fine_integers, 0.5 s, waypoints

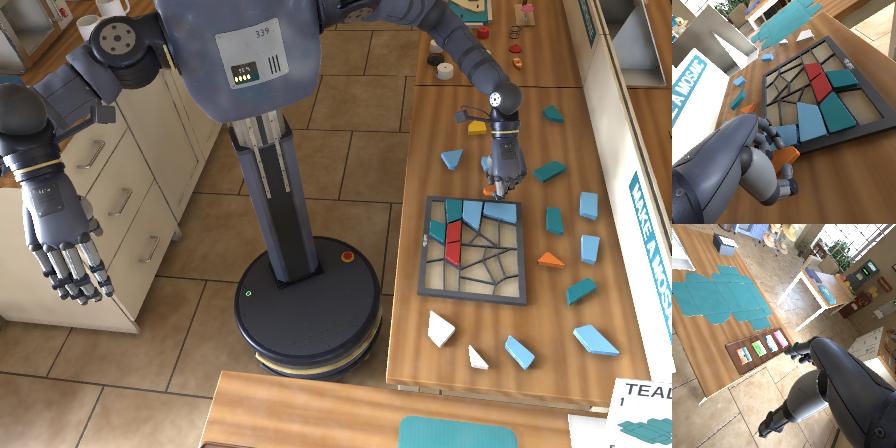R 481 -336 406, 0 0 -100, 100 0 0, 96, tips 15 -12 123, 21 106 124, 4 106 125, -13 107 122, -28 104 102. L 336 457 32, -2 -6 -100, -95 30 1, 12, tips 17 -27 107, 18 -64 107, 6 -43 65, -9 -41 57, -21 -40 52. Base. Camera 1034 -128 978, -62 16 -76, 36 93 -9
48105,-33617,40566,22212,22208,-7,9600,1495,-1203,12307,2111,10564,12424,395,10632,12533,-1254,10668,12163,-2815,10435,10223,33570,45662,3165,18224,-24946,469,1210,1694,-2651,10667,1772,-6377,10745,639,-4345,6459,-936,-4066,5725,-2117,-4008,5186,0,0,0

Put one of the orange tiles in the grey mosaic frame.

48127,-33652,40530,22216,22211,-2,9600,1492,-1200,12307,2113,10562,12425,393,10631,12533,-1256,10666,12164,-2816,10434,10224,39192,37595,3174,24974,-15882,162,0,1705,-3242,10469,1862,-5637,10489,638,-4488,6295,-1019,-4242,5607,-2131,-4141,5111,21,3,4
